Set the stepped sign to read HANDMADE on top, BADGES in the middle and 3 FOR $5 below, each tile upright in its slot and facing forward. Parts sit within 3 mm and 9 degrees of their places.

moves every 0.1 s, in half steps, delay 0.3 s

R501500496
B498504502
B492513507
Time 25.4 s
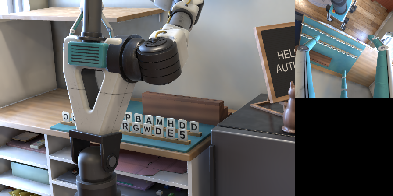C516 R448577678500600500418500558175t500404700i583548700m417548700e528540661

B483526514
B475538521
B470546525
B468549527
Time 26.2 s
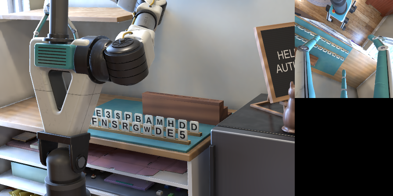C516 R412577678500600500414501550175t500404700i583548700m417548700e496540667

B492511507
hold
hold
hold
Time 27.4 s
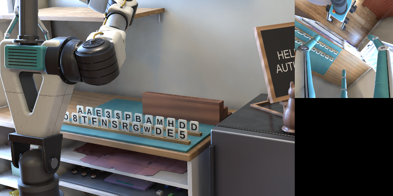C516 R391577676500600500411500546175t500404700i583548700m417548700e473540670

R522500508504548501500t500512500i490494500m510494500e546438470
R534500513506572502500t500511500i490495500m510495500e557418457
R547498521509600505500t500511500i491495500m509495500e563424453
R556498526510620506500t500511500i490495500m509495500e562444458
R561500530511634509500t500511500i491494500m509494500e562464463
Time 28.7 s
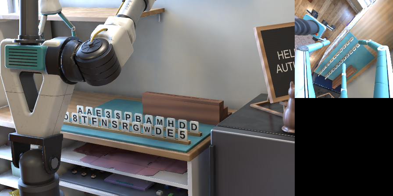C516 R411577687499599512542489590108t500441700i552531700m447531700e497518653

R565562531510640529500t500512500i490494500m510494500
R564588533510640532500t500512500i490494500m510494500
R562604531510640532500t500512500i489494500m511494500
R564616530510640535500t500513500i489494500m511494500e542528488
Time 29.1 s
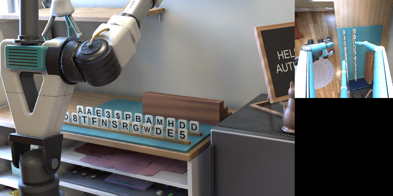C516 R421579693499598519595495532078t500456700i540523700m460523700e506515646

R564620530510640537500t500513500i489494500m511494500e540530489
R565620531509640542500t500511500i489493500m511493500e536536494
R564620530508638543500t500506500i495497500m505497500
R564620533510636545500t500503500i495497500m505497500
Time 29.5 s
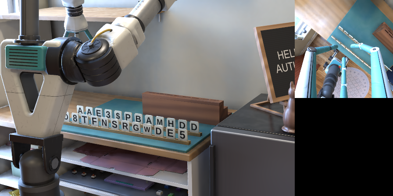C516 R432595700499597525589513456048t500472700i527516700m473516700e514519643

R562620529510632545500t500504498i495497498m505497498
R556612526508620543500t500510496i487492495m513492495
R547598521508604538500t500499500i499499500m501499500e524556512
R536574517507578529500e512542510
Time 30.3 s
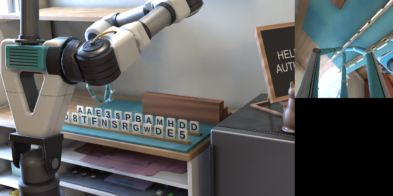C516 R450631710498593536464533413017t500484699i512507699m487507699e525532642

hold
hold
hold
hold
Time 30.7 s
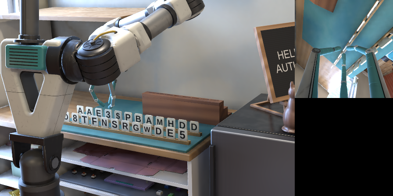C516 R452635711498593537451531419020t500483699i514508699m486508699e526534642

hold
R500500494
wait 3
R500508500496500502500
R500518503491500505500
R500530506485500508500
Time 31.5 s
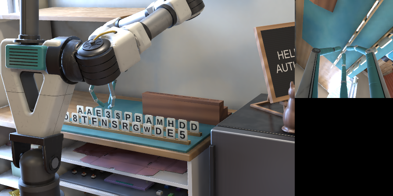C516 R452635711498593537451532419020t500483699i514508699m486508699e526534642

R502538504484500510500
R503538503484500510500
R503536500484500510500t500502500i498499500m502499500
R501528498488500508500t500505500i496498500m504498500
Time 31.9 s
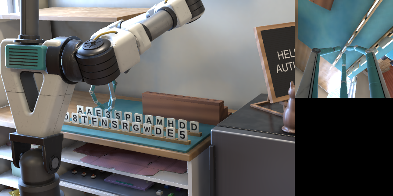C516 R452638712495595532450526417020t500483699i514508699m485508699e526537643

R501520498492500506500i496498500m504498500
R500512497t500505500i496498500m504498500
Rt500505500i496498500m504498500
R500502497499500502500t500505500i496498500m504498500
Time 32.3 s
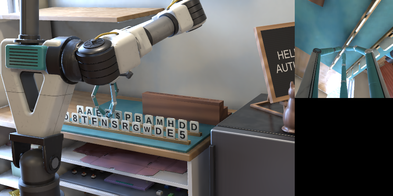C516 R451644712490597524449516415014t500486699i512507699m488507699e527543644

Rt500499500i496497500m504498500
Rt500499500i496497500m500499500
Ri495497500m499500500
R501494496t500504498i496498498m504497498
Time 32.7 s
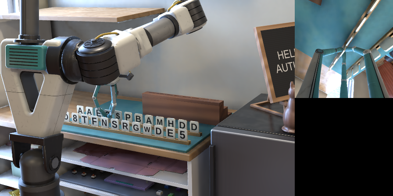C516 R451645712489597523449514415006t500491700i508505700m492505700e528545644

R501488496t500511496i490493494m512493495
R500480497t500516494i483489491m520489491
R498476496501500498500t500517494i481488490m520488491
R496478492511500493500t500516494
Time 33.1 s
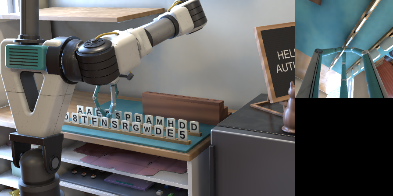C516 R451644712489597522449514415003t500490699i504504700m493504699e528545644

R496482486519498487500e485464503
R503478487521494484500e484460500
R519466490517484483500e493460489
R545442493515468473500
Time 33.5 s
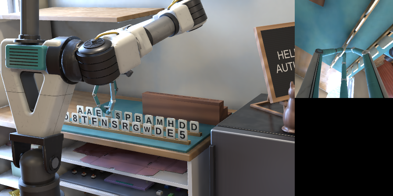C516 R451641711491596525449517415000t500491699i504503699m495503699e528543643

R572416495517450462500
R602398494518428444500
R624398492518412429500e527432418
R644420493510402417500e528440417
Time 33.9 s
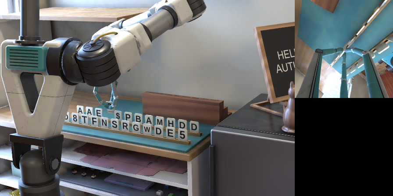C516 R456635711499594534462531413000t500492699i504503699m495503699e527535641

R656446495502396410500e530460421
R663472496491394409500e533480426
R664488497480394412500e535494430
R660494499468396420500e530500439
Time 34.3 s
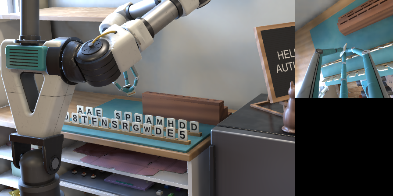C516 R477619711514588546521543412000t500492699i504503699m495503699e532524627

R656496501457400427500
R649496503451404438500
R641498503446410449500
R635498504443414460500e528546492
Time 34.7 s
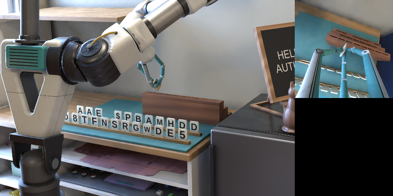C516 R504616711527583549580509440000t500492699i504503699m495503699e538521613

R630498504440416468500e529566509
R625498506437416476500e524572528
R625502506433414483500e510564547
R625510506430410493500e499568572
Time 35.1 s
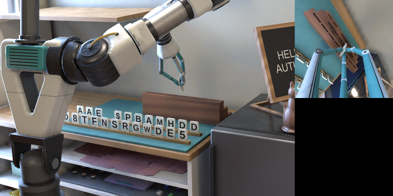C516 R527616712529588537596473489000t500492699i504503699m495503699e542524607

R625524506429410501500
R617548507432414506500
R604568507441424511500
R577580505455442510500
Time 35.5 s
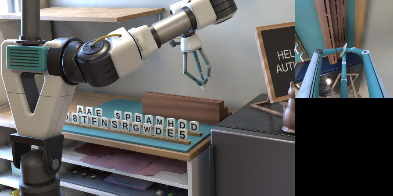C516 R547617712525596514585472545000t500492699i504503699m495503699e546534611

R554580501471460507500
R528566498485478503500
R514546496
R505526497
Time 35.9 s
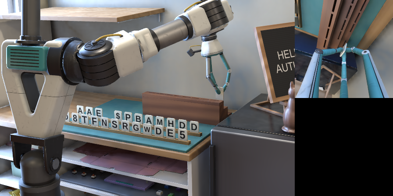C516 R563628712517598491560497580000t500492699i504503699m495503699e542544626

hold
hold
hold
hold
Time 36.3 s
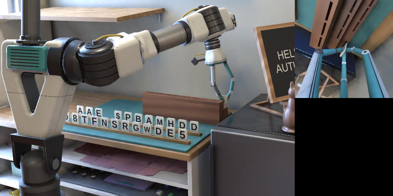C516 R565635712517598488554501584000t500492699i504503699m495503699e540550631

hold
R500502494499498502500
R498506496496498502500
R497510497494496500500
R496512499494498500500
R497512497
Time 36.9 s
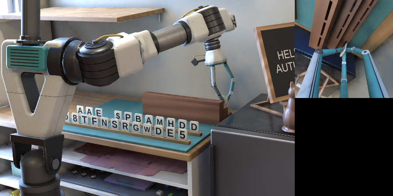C516 R565636712517598487554501584000t500492699i504503699m495503699e540550631

R500512497498500499500
R501512496
R500514497
R500514497
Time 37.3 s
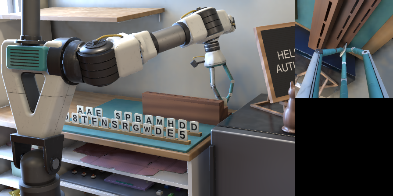C516 R565637712517597485553504585000t500492699i504503699m495503699e539552633

R498514496
R501514496
R500512494
R501512496t500512495i486491493m514491493
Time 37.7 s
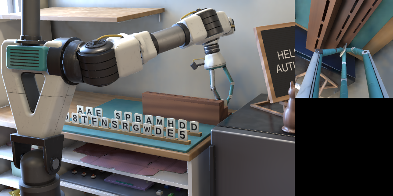C516 R565640712518597485553504585000t500492699i504503699m495503699e539552633

Rt500504499i495497498m505497498
Rt500499500i501500500m499500500
Rt500499500i501500500m499500500
Rt500498500i502501500m499501500
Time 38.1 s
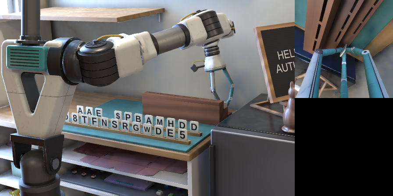C516 R565642712518597485553504585000t500492698i504504699m495503699e539554633

Rt500498500i502501500m498501500
Rt500497500i503502500m497502500
Ri503501500
Ri505502500m496502500
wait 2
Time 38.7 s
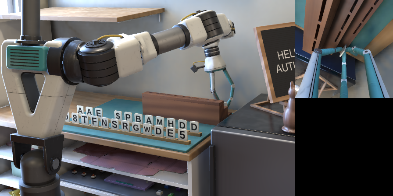C516 R565642712518597485553504585008t500487699i507505699m492505699e539554634

hold
Ri501500500m499500500
hold
hold
hold
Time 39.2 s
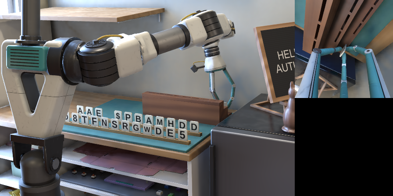C516 R565642712518597485553504585015t500486699i512507699m488507699e539554634

R500498497
R501488498
R500470497t500497500i502501500m498501500
R498440496
R491418492502500501500
R470416483506500500500
R445430472508498499500
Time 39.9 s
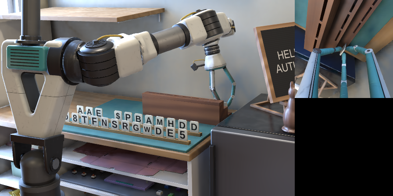C516 R565639712518597485553504585018t500484699i513508699m487508699e539553634

R407456456515498497500e525454440
R374478444520498498500
R342492430524498499500
R320498425527496499500
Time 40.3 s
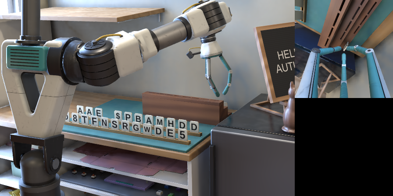C516 R560627710518598488553501585020t500483699i514508699m486508699e540546629

R309500426526496501500
R306500429524496502500e501480480
R310500437520498507500e489480507
R316500445516498509500e480476527
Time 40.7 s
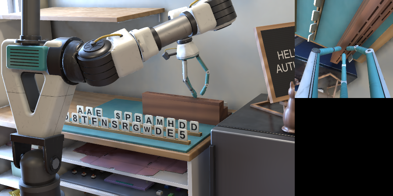C516 R535625701521598502551487585020t500483699i514508699m486508699e546539615

R323502456512498510500e470482551
R331502468508498512500e463484566
R338500479504498514500e456486578
R344500487499498517500e452490582
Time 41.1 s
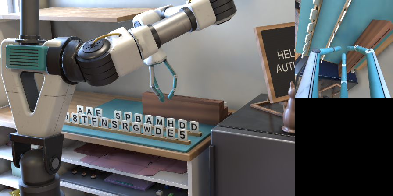C516 R504625692519597514550478584020t500483699i514508699m486508699e546535612

R348500498496498520500
R354502506492498522500
R361508514491498524500
R370518518488498524500
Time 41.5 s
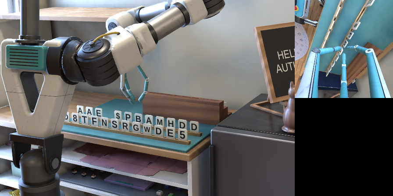C516 R477625689512598516551480584020t500483699i514508699m486508699e539531623

R387536520488498524500e452546579
R406550518489498519500
R433552514493498515500
R455542507495498512500
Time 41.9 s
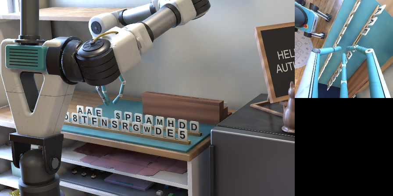C516 R454627692500599510552491585020t500483699i514508699m486508699e530533636

R476526503498500506500
R490512499
hold
hold
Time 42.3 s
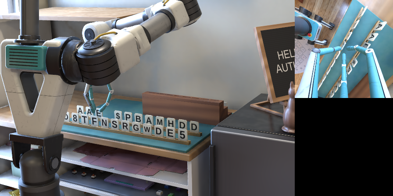C516 R442634694492600505551500586020t500483699i514508699m486508699e524539646

hold
R498514499
R496526499t500501500i498499500m502499500
R496538499t500504500i496498500m504498500
R497540497
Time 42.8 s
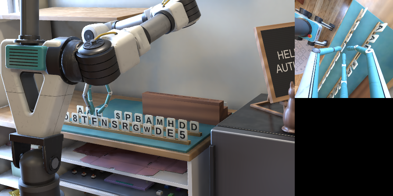C516 R441635694491599505552500586020t500483699i514508699m486508699e523540647

R498534496t500504500i496498500m504498500
R500526494502500501500t500504500i497498500m504498500
Ri497498500m504498500
Rt500504500i497498500m504498500
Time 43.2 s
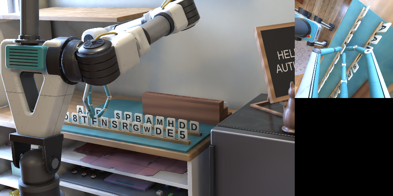C516 R440640694491599505552500586013t500486699i511507699m489507699e523543648

Rt500499500i496498500m503497500
Ri501500500m504497500
R501496498i501500500m504497500
R500492497t500506498i494496497m506496497
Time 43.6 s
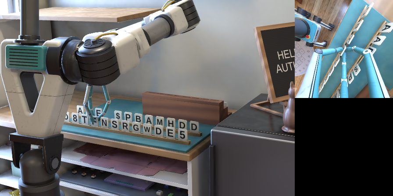C516 R440643694491599506552500586006t500490699i508505699m493505699e523545649

R500480497t500513496i485491494m513492493
R500466497t500518493i479488490m519488489
R505438497500504500500t500516494e502472488
R512412495501512498500e505454478
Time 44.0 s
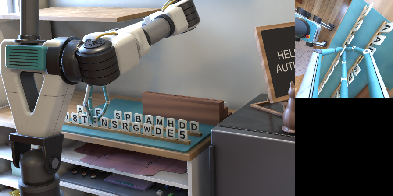C516 R440643694491599506552500586004t500489699i507504699m496503700e523545649

R528392492503530497500m517489491e508436465
R544386488504550495500m518489491
R568402484508576494500
R589426481512598495500
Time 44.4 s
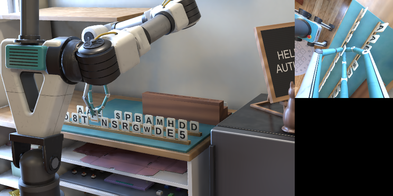C516 R441635694491599506553500585000t500491698i505503698m497503699e524540646

R608456483515618497500e533446423
R621478487517630501500e534458422
R632492496517636504500e536472426
R640498505518636510500e538488430
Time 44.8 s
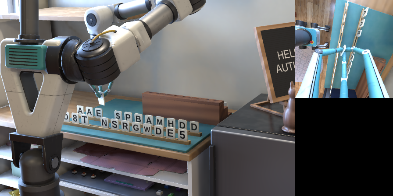C516 R451618693497599512580495560000t500491698i505503698m497503699e527528636

R648500517515636513500e539502438
R654500528514636517500e535514449
R662500540510638519500e530522465
R671500552507638519500e521526484
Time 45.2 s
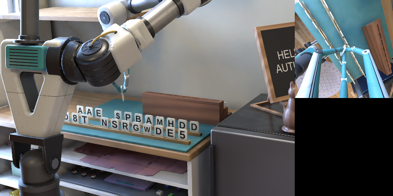C516 R472616692508598520599494490000t500491698i505503698m497503699e534522622

R677500565502638520500e511528509
R682502572497636519500e499530536
R685512582494634516500e490544565
R680526584490628512500e485568589
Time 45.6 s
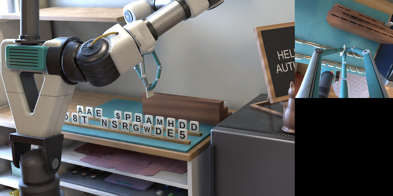C516 R498616699512598518564506423000t500491698i505503698m497503699e540524613

R659548578491614508500
R633570565491594505500
R595584546493568502500
R562584529496544499500
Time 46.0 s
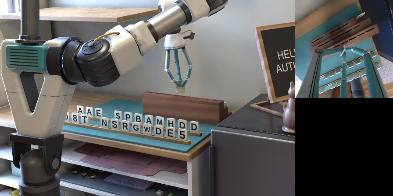C516 R527617711511599505493506400000t500491698i505503698m497503699e540530619

R532568514498524499500
R513546506
R504526501
hold
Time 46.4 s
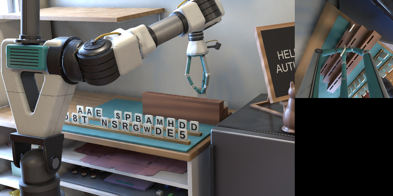C516 R546629720508600495450499414000t500491698i505503698m497503699e537542632

R500506497
hold
hold
hold
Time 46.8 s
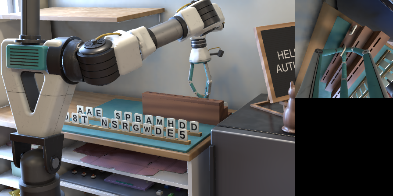C516 R547635721508600494446499416000t500491698i505503698m497503699e536546635

R501500496501500498500
R501504496504502498500
R500508497505502497500
R500512497
R500512497
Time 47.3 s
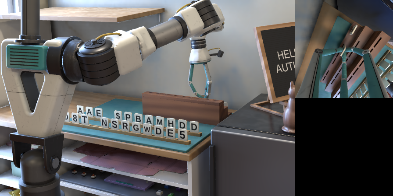C516 R547635721508600494446500416000t500491698i505503698m497503699e536546635

R500514497
R501514496
R501514496
R501514496
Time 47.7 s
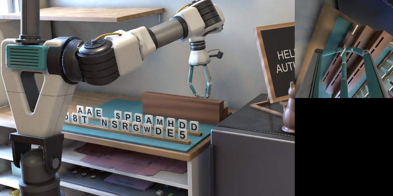C516 R547637721510599497445502416000t500491698i505503698m497503699e537546634

R501514496
R500514497t500511496i486492493m513491493
Rt500504499i495497498m505497498
Rt500499500i501500500m499500500
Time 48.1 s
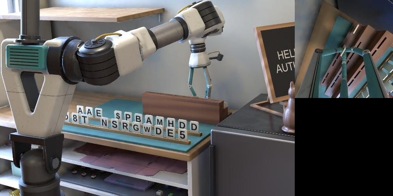C516 R548639721510599497445503416000t500491698i505503698m497503699e537547634

Rt500499500i501500500m499501500
Rt500498500i501501500m498501500
Rt500498500i502501500m498501500
Rt500497500i502501500m498501500
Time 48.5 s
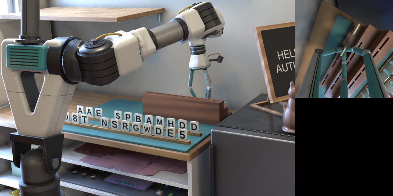C516 R547641721510599497445503416003t500490699i506504699m496504699e537548634

Ri503501500m498501500
Ri503502500m495502500
Ri503502500m495502500
Rt500500501
R501500496i502500501
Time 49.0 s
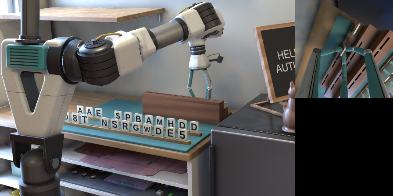C516 R547641721510599497445502416010t500486699i509506699m493506699e537548634

hold
Rm499500500
hold
hold
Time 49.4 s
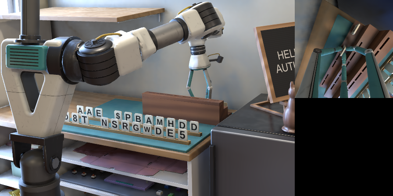C516 R548641721510599497445502416015t500486700i512507699m488508699e537548634

R500500494
R498498493
R498486493
R497470495t500497500i502502500m498501500
R486440488502494501500
R469416481503484500500
R436408464504468498500
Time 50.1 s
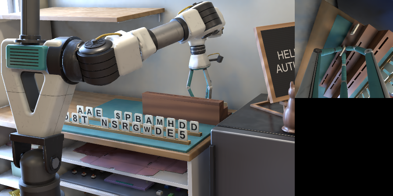C516 R547640721510599497445503416016t500486700i513507700m488508699e537547634

R402418446504452495500e509438455
R360446427506432492500e507440451
R329472414506416490500
R306490408503402487500
